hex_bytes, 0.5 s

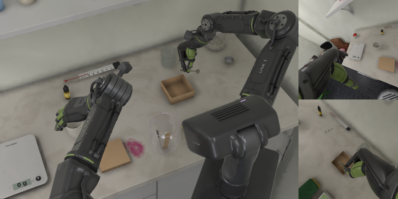R 130 1100 1113, 0 93 -38, -65 29 71, 0, tips 15 39 124, 17 51 125, 7 45 63, -10 42 56, -22 42 51. L -173 874 670, 0 100 0, 93 0 -36, 96, tips 15 12 123, 21 -106 124, 4 -106 125, -13 -107 122, -28 -104 102. Camera 2148, -1 75 66, 100 1 0

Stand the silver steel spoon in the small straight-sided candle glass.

7D88867225CFA949F9FF7800800800800800800800800800800800800800800800800800800800800800000800800800800800800800800800800800800800800800
